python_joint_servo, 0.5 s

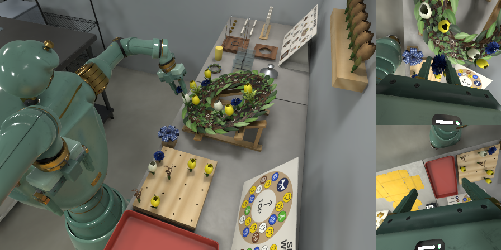R joints 132 42 -79 117 -99 136 -148, 306 -164 432, 0 0 -100, 0 100 0, 110. L joints 129 110 -105 134 119 -107 -31, 330 446 243, 40 -2 -92, 92 1 40, 34. Torso joints 362. Base. Camera 662 -338 971, -24 62 -75, 94 35 -1
right.servo_j([2.313, 0.739, -1.387, 2.035, -1.729, 2.368, -2.575])
right.gripper.move(0.110)
left.servo_j([2.258, 1.926, -1.832, 2.347, 2.069, -1.861, -0.538])
left.gripper.move(0.034)
torso.move(0.362)
base.move(0.000, 0.000, 0.000)

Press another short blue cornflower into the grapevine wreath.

right.servo_j([2.306, 0.739, -1.388, 2.039, -1.731, 2.363, -2.571])
left.servo_j([2.296, 1.936, -2.117, 2.290, 1.776, -1.616, -0.680])
left.gripper.move(0.032)
torso.move(0.364)
